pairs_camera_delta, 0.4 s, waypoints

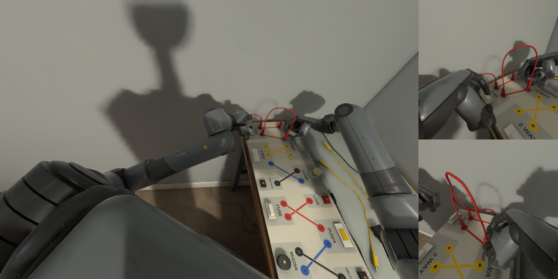R 326 -18 671, -59 61 52, -11 -70 70, 0, tips 17 33 108, 25 54 108, 6 45 63, -14 43 56. L 161 -31 638, 56 55 62, -20 81 -54, 9, tips 17 -28 107, 26 -65 109, 6 -43 75, -13 -40 67. Base. Head 28 52. Camera 1392, -2 -61 -79

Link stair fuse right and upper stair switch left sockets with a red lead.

R: position x=+0 y=+0 z=+0 grip=+2 thumb thumb_x=+0 thumb_y=-1 thumb_z=+0 index index_x=+0 index_y=+3 index_z=+0 middle middle_x=+0 middle_y=+0 middle_z=+0 ring ring_x=+0 ring_y=-1 ring_z=+1 | L: position x=+0 y=+0 z=+0 grip=-1 thumb thumb_x=+0 thumb_y=+0 thumb_z=+0 index index_x=+0 index_y=+0 index_z=+0 middle middle_x=+0 middle_y=+0 middle_z=+0 ring ring_x=+0 ring_y=+0 ring_z=+0 | base forward=+0 left=+0 turn_left=+0.0
